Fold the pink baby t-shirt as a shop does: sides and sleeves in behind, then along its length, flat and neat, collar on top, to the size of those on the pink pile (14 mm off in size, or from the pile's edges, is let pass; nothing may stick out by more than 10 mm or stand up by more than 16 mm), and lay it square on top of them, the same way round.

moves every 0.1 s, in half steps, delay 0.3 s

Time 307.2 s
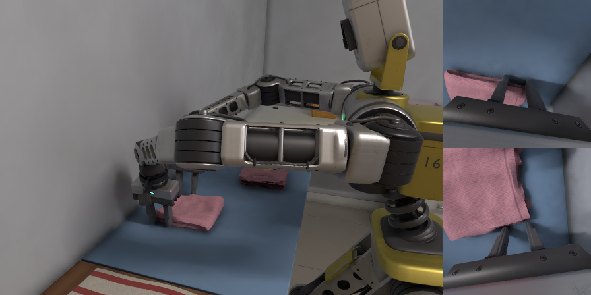C519 R474623485494598483405500530036e539546525 L462623446505598518405500531036e493544377

R507488501498500501500 L504490496
R508484498 L507486496502500499500
R509480496496500502500 L512480496
R513478494 L514476497502500499500
R513478496 L513476498502500499500
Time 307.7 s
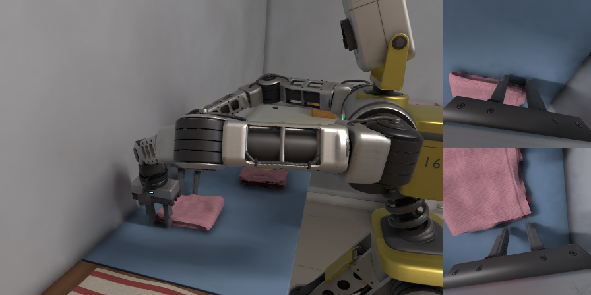C519 R476621486494598482405500530036e540544528 L462621444505598518405500531036e493542375

R512478496498500501500 L512478496
R507482496 L510484497502500499500
R505488497 L506488499
R504494498
hold
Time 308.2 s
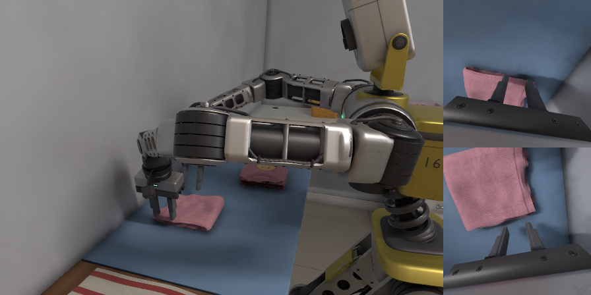C519 R479615485493598480405499530036e543541531 L466616443506598520405500531036e493539371

L500500500
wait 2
R501498497 L504498500
R506496495498500501500 L507496501503500501500
R512494492 L513494500
R517492489496502502500 L521492498503500501500
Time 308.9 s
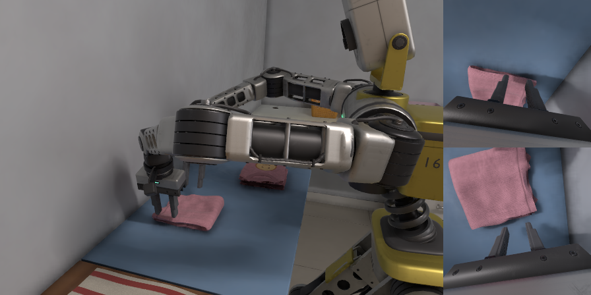C519 R479614484493598480405499530036e543541531 L466615443506598520405500531036e493539371

R521490483497500504500 L526490498505500502500
R524488481497500504500 L530490497505500502500
R528490480496500504500 L534490497505500502500e506486477
R530492479496500504500 L537492498505500502500e507482479
R531494478496500506500 L537494498507500501500
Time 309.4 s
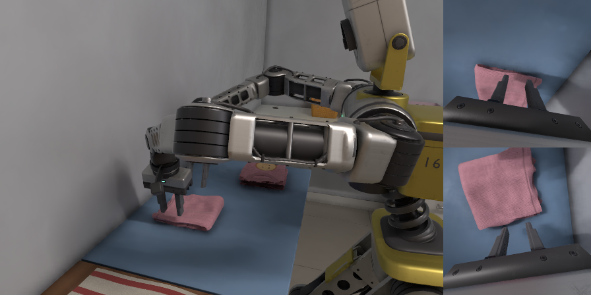C519 R483612481491597478405498531036e546539534 L471612443505597524405497530036e494537366

R533496477496500504500 L537496498507502501500
R532498480498500505500 L537500498506500504500
R531502480500500504500 L537502498503500505500
R529506481500500504500 L534506497
R526508485 L531508496502500504500
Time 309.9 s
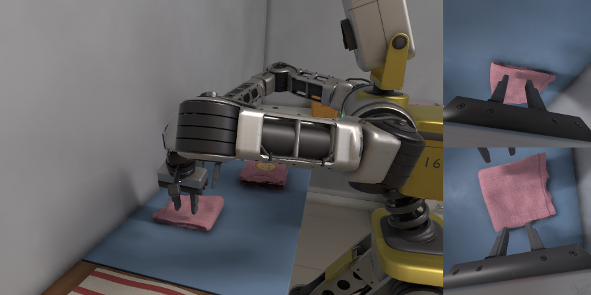C519 R492610475486596474405495531036e549536537 L481611442503596529405494531036e496534360

R524510486502500504500e503488501 L530508497502500504500
R522510487502500504500 L527508496
R519510488 L521510497501500502500
R514510493501500502500 L517510498501500502500
R511508495 L511506499501500502500
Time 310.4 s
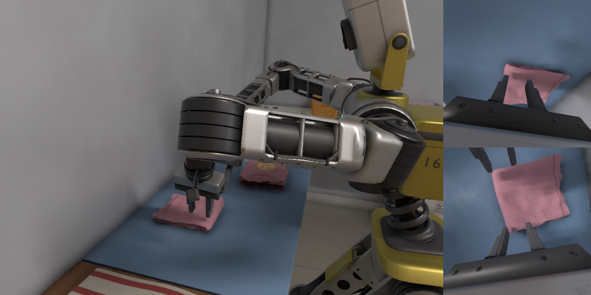C519 R499612471482595475405490531036e550534538 L490612441500595531405490530036e497532358

R505506497 L506504499
hold
L502502499
hold
L500500500
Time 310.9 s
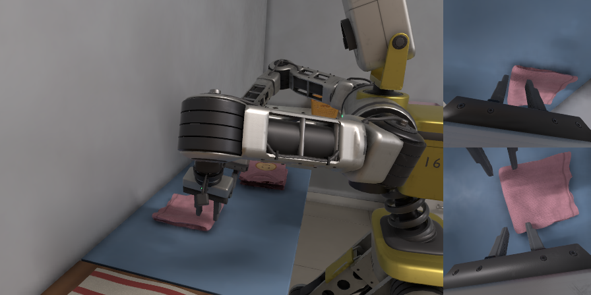C519 R502614469481595476406489531036e550535538 L493614441498595531405488530036e497533358

R500500500
R500506500 L498506501
R500512500 L498512501
R498516501 L498518501
R496518500 L500522500
R496522500 L500524500
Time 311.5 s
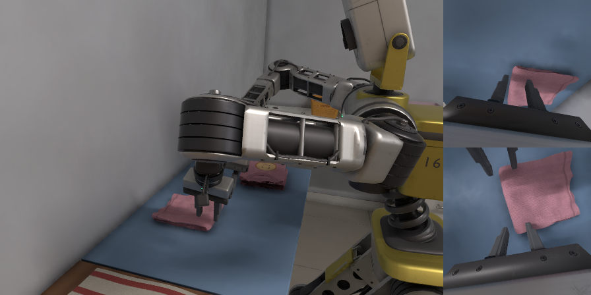C519 R502615469481595476406489531036e550536538 L493615441498595531405488530036e497533358

R496526502 L498524501
R496526502 L498524501
R498524501 L498524501
R498522501 L497524499
R496520502 L497524499
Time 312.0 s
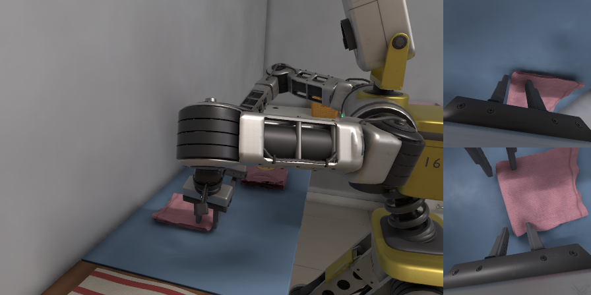C519 R501621470481595476406489531036e548539537 L493621441498595531405488530036e496537360

R496516502
L499518498497500499500
R498512501 L499514498
R498510501 L499512498
R498508501
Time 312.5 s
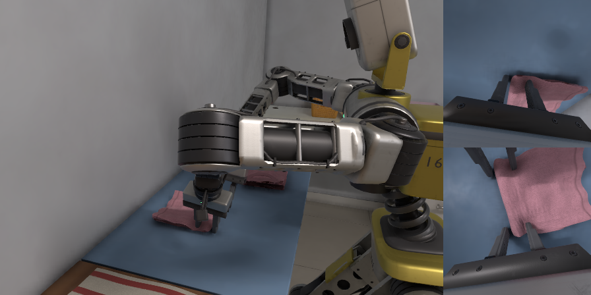C519 R500623470481595476406489531036e548541537 L492623441497595532406487530036e496538360

L499510498
L499508498
hold
R498506501
R498506501500500500496 L499508498499500498496
R496508502
R495508503500500500493 L500508500498500496497
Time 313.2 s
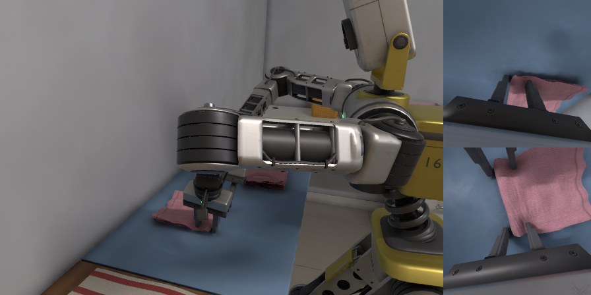C519 R500623470481595476406489531036e548541537 L492623441497595532406487531036e496538360

L497508499
R493506504 L497508499498500496494
R491506504501500502490 L497510499
R496506502500500500490 L500510500499500498497
R496508502502500499495 L497510499
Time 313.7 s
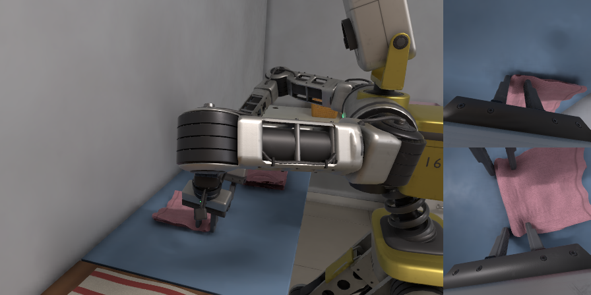C519 R500624470481595475406489531029e548541537 L491623441497595532406487531025e495538360

R496508502501500497497 L497510499499500498495
L497510499
R496508502499500498496 L497510499498500496496
R496510502 L497508499
R496510502502500499496 L497508499497500499494
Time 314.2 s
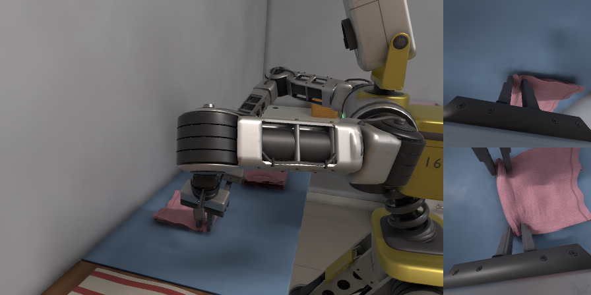C519 R499623470480595476406488531018e548541536 L490623442497595532406487531019e495538360

R497508504
R497508504501500497495 L496508500499500498495
L496508500
R495510503501500497497 L496510500499500498497
R496508504
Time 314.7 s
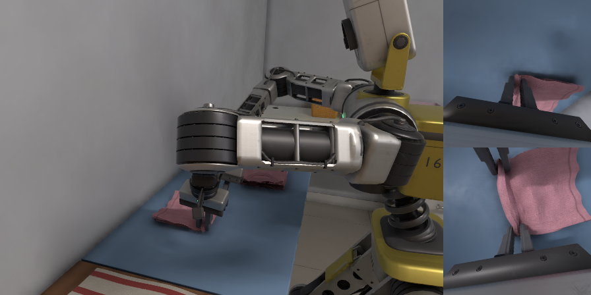C519 R498623470480595476406488530010e548541536 L490623442497595531406487531010e495538361

L497508499499498498497
R497508504500502500500
L498510501
hold
R497510504
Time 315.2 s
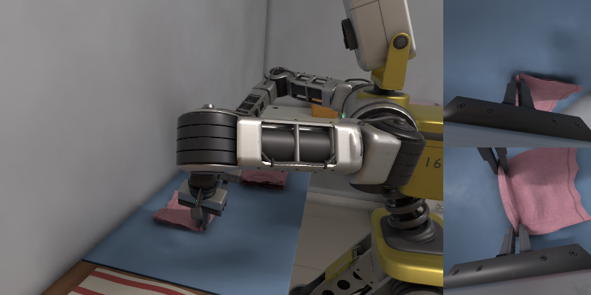C519 R497623470480595475405488531009e548541536 L489623442498595532405488530007e495538361

hold
L499508498
hold
L497510499
hold
R499508503
hold
R499510503 L499508498
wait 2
L497510499
R499508503
hold
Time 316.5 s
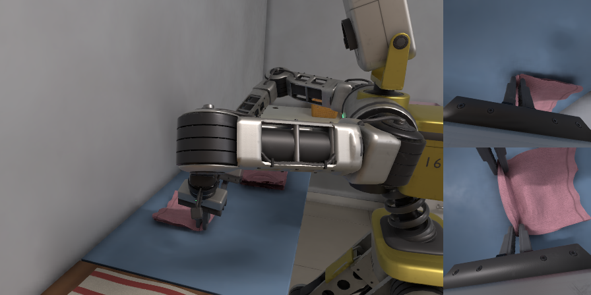C519 R497623470480595475406488531009e548541536 L489623442498595532405488530007e495538361

hold
hold
L499508498
hold
hold
hold
hold
hold
L497510499
hold
hold
R497510504 L499508498
hold
R499508503
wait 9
R499510503
hold
hold
hold
R499508503
hold
hold
hold
hold
R499508503502500499495
R499508503502500499495
hold
hold
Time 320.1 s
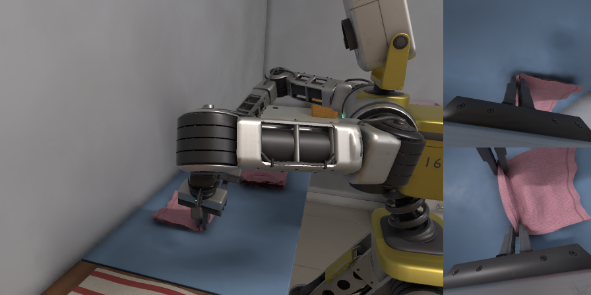C519 R497623470480595475406488531007e548541536 L489623442498595532405488530007e495538361

hold
R499508503
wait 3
R499506503
hold
hold
R499508503
hold
hold
R499506503 L497506499498500501500
R499504503 L497506499498502501500
R497500504 L498502501
R497498504 L498498501
R496494502 L497494499
R496492502 L497490499
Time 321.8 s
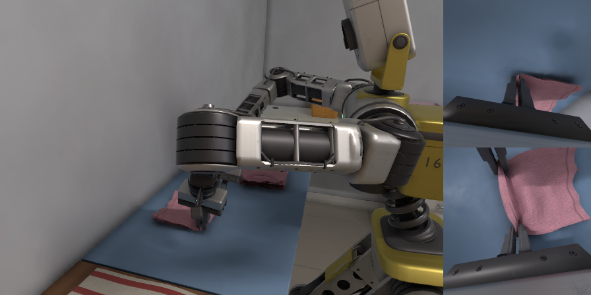C519 R497623471480595476406488531007e548541536 L489623442497595531406487531007e495538361

R496488502 L496486500
R496484502 L496484502499500498500
R496480502 L496480502
R496478502 L496478502
R495476503 L495476503
